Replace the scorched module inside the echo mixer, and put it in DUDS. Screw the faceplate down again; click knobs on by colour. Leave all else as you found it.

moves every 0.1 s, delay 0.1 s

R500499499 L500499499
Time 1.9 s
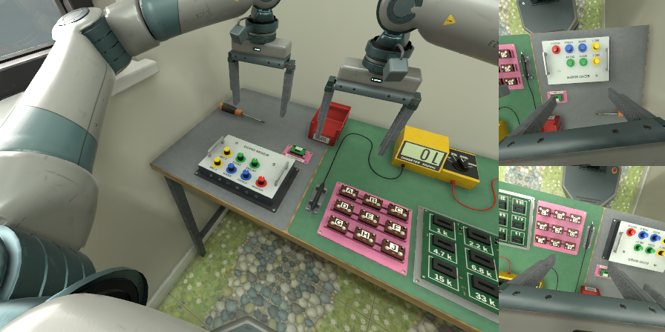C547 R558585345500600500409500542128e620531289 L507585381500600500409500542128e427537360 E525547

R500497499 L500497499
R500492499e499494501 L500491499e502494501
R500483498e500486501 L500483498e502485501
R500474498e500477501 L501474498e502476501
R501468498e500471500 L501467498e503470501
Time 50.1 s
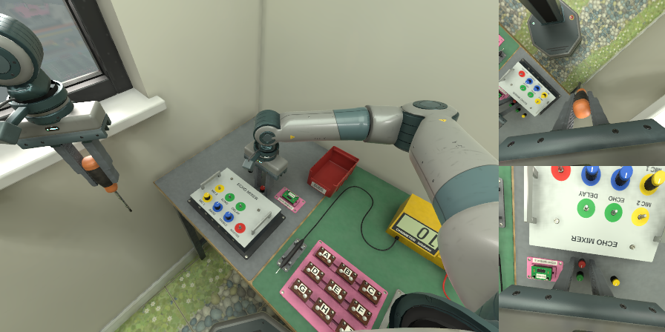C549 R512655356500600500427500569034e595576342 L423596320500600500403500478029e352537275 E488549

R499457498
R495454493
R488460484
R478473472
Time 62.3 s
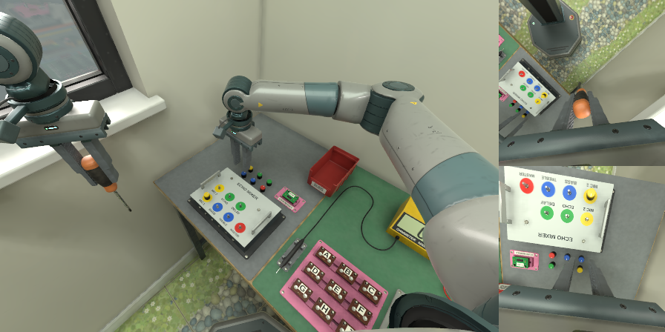C549 R492639368500600500427500569034e574568349 L423596320500600500403500478029e352537275 E488549

R459495453e463499504
R457497451
R457498451
R462503456
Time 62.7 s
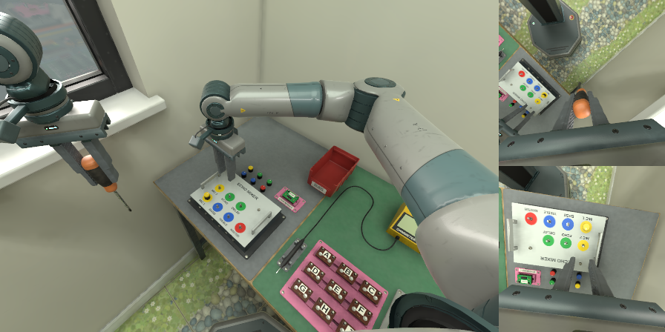C549 R479637353501600501427500569034e562568350 L423596320500600500403500478029e352537275 E488549

R469511463
R479518475
R489520486500500501500
R496517493
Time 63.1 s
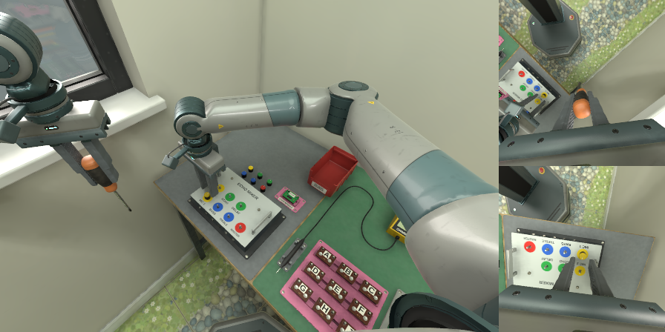C549 R469641342501600500427500569034e553571349 L423596320500600500402500478029e352537275 E488549

R500511497
hold
hold
hold
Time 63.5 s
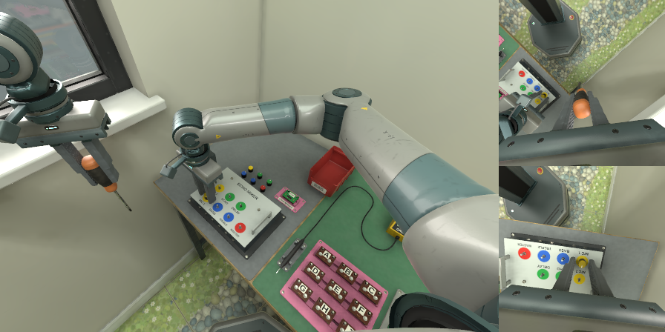C549 R468645341500600500427500569034e553573349 L423596320500600500402500478029e352537275 E488549

R501499499500500500466
hold
hold
hold
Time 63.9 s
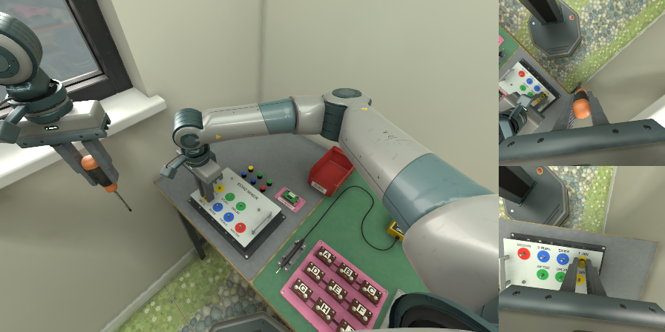C549 R468645341500600500427500569018e553573349 L423596320500600500403500478029e352537275 E488549

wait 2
R501495499
R501487499
R501476499
R502462500
R505464507
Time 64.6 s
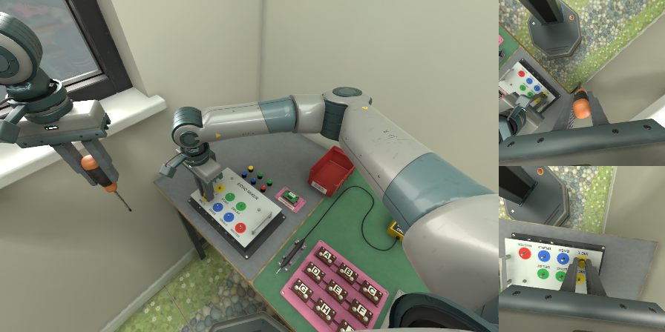C549 R468641341500600500427500569018e553570349 L423596320500600500402500478029e352536274 E488549

R510474517
R518487533
R526498547
R531503557
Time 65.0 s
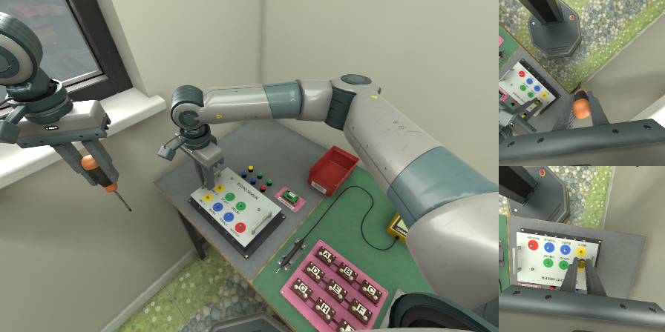C549 R472633348500600500427500569018e558566350 L423596320500600500403500478029e352537275 E488549

R534506562
R533508562
R531512559
R526522549
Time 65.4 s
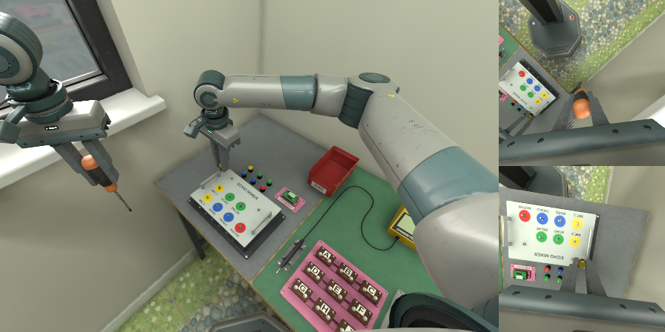C549 R481635367500600499427501569018e565566350 L423596320500600500402500478029e352537275 E488549

R519536534
R512544519
R506543508
R503535502
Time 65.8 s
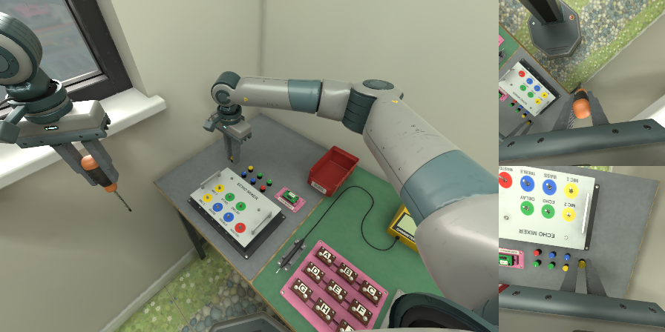C549 R487646379500600500427500569018e567572349 L423596320500600500402500478029e352537274 E488549

R501527500
R501518499
hold
hold
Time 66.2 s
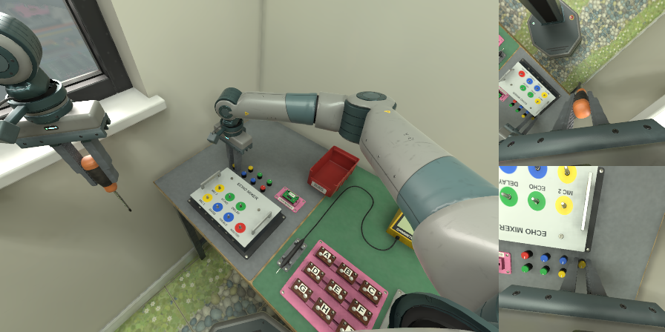C549 R488655379500600500427500569018e566576348 L423596320500600500402500478029e352537274 E488549

hold
hold
R500499499500500500516
hold
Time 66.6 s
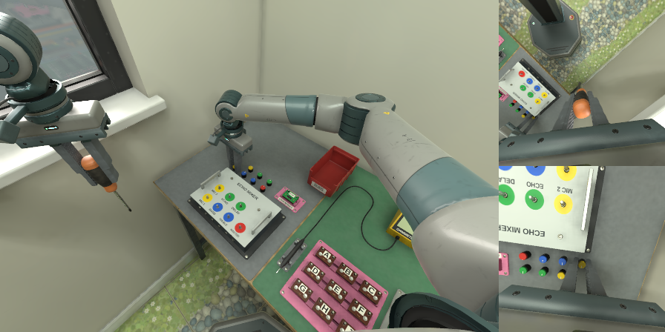C549 R487656379500600500427500569023e566576348 L423596320500600500403500478029e352537275 E488549

hold
R501499499
L502499500
L508499503500501500500
R501498499 L516499508500502500500
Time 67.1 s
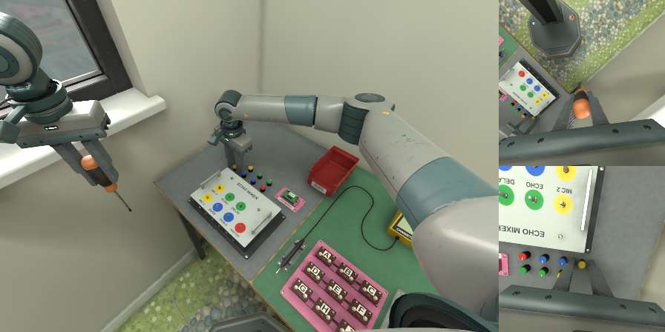C549 R487656379500600500427500569034e566576348 L423596320500600500402500478029e352537275 E488549

R501492499 L531500517500503500500
R501484499 L544501526501504500500e533496543
R502468500 L554501533501505500500e542494550
R504456500500499500496 L560501536501506500500
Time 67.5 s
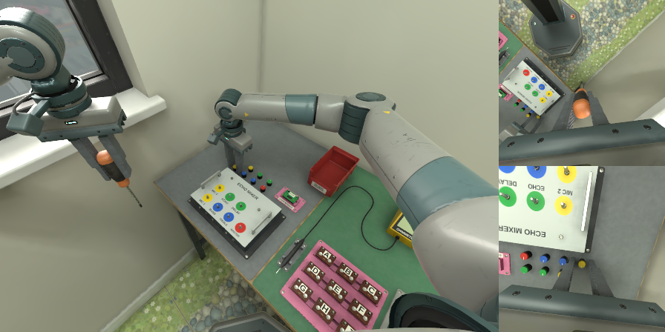C549 R487653379500600500427500569034e567574348 L432596326500600499402500481029e361536287 E488549

R511452499500496500500 L562501536501507500500
R520457498500491500500 L562502536501507500500
R536468498500484500500 L562502536501506500500
R549478498500478500500 L562502537501506500500
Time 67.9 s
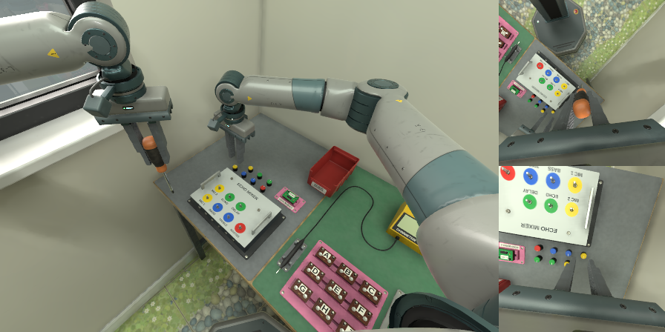C549 R491639379500600501423500564030e573566349 L452597338500600500401500489029e378535303 E488549

R561486497499473500500 L562502537501506499500e561501538
R565488497499471500500 L562502537501506499500e562501534
R567489497499470500500 L559504535501506499500e562501530
R567489497500470500500 L554507532501506500500e557506525
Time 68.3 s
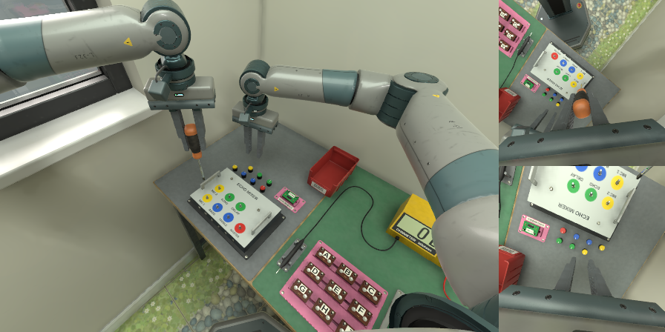C549 R510635379500600501408500539030e591563345 L471598350500600499400500495029e398535315 E488549

R567489497500470499500 L542517525e545514519
R566489497500470499500 L529526517501503500500e531518513
R564490497500471499500 L515530509
R559490497500472499500 L505527504
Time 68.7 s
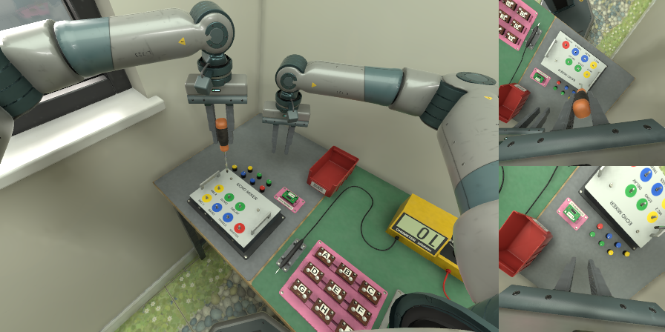C549 R531631378500600501400500506030e609560337 L485604359499600500400499500029e410539320 E488549

R548491497500478499500 L500517501
R534493498500484499500
R520496498500491499500
hold
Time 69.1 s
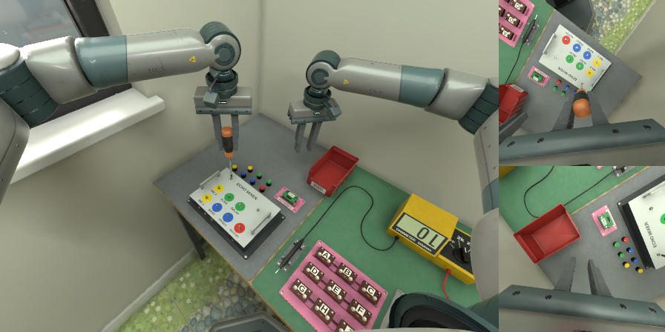C549 R547629378500600501402500482030e619558332 L485610360500600500400500500029e410542320 E488549

hold
hold
R499499499500500500500
hold
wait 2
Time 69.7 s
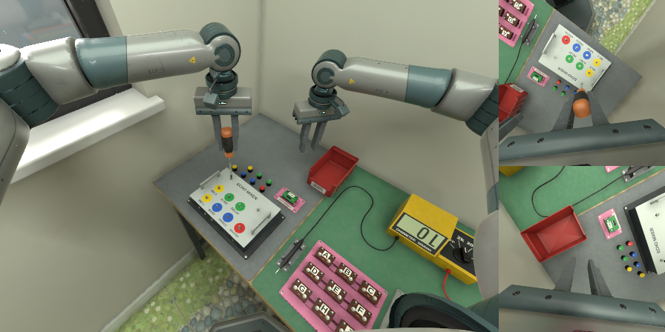C549 R548629378500600501402500480030e620558331 L485610360500600500400500500029e410542320 E488549

R498499499 L498498498
hold
hold
L498499498
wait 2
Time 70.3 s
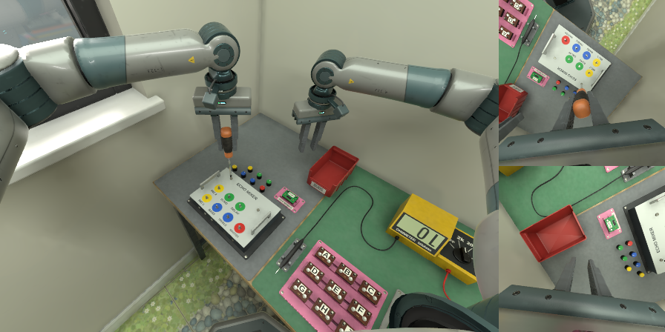C549 R548629378500600501402500480030e619558331 L485610359500600500400500500029e409542320 E488549

L499499499
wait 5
L500499499500524499500
L501500500500547499500
L501500500500565499500
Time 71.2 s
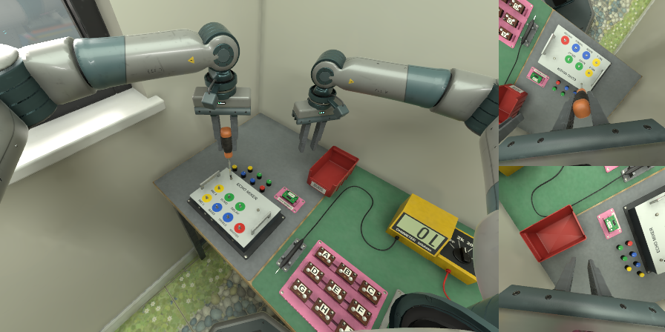C549 R548629378500600501402500480030e619558331 L485610360500600500401500512029e409543320 E488549

L501501500500568500500
L500505499501550500500
L500509498501525500500
L499508498500487500500
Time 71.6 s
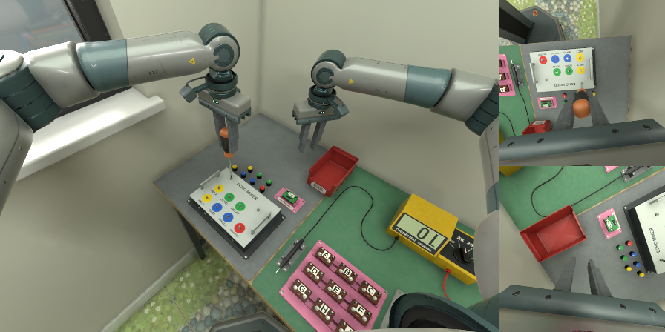C549 R548629378500600501402500480030e619558331 L485611360500600500429500571029e410545320 E488549

L499505499500456500500
L499502499499437499500
L499502499499429499500e500499500
L498502499499426499500
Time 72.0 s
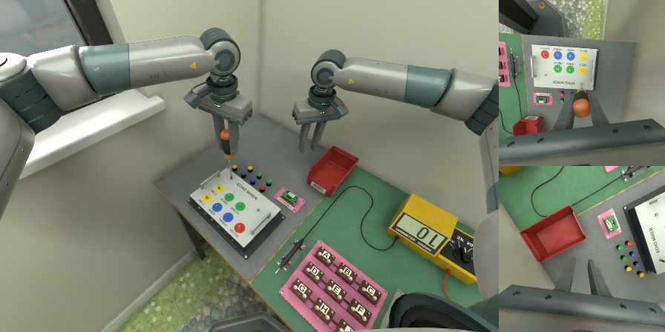C549 R548629378500600501402500480030e619558332 L485612360500600500406500534029e410545321 E488549

L498502498500426499500
L499502498500425499500
L499502498500426499500
L499502498500425499500
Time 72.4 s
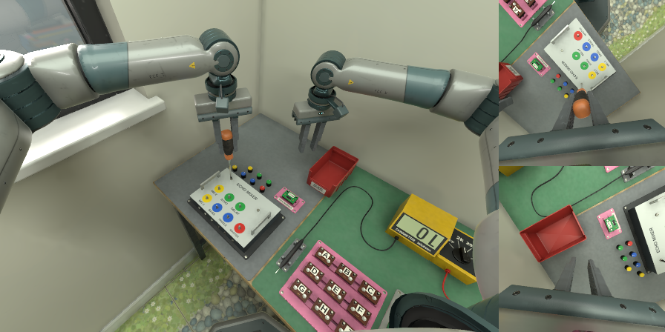C549 R548629378500600501402500480030e619559332 L485613360500600500411500454029e409544321 E488549

L499502497500425499500e500498500
L499502497500425499500
L499502497500426499500
L500502498500426499500
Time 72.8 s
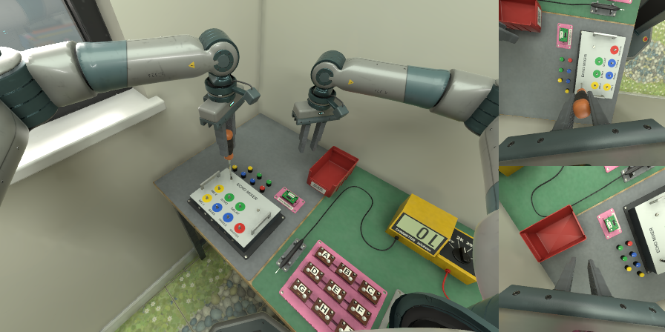C549 R548629378500600501402500480030e619558332 L485613360500600500473500404029e409542320 E488549

L500502498499426499500
L500502498499425499500e501497500
L500502498500425499500
L501502497500425500500
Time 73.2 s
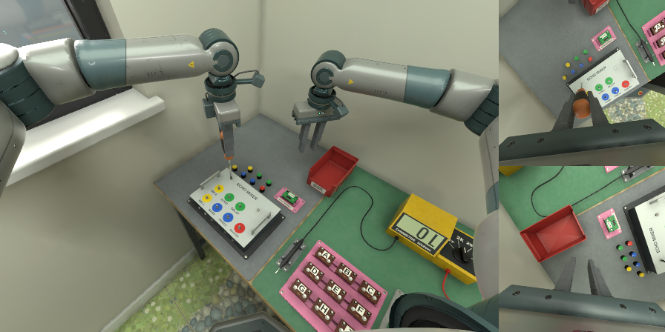C549 R548629378500600501402500480030e619558332 L485612360500600500552500415029e409540320 E488549

L501502498500425500500
L501502498500425499500
L501502499499424499500e503494500
L501502499499423499500
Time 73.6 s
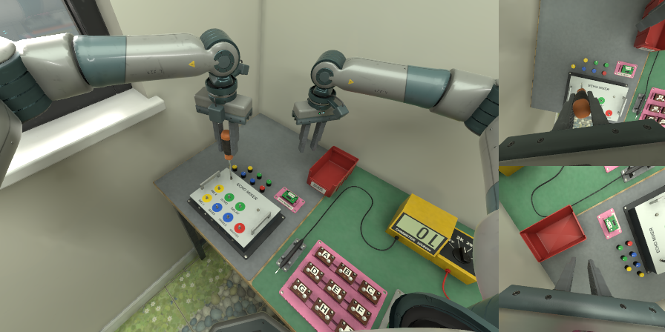C549 R548629378500600501402500480030e619558332 L485612359500600500598500481029e410538320 E488549

L501502499499422499500
L501502499500422500500
L501502499500422500500
L500502499500429499500
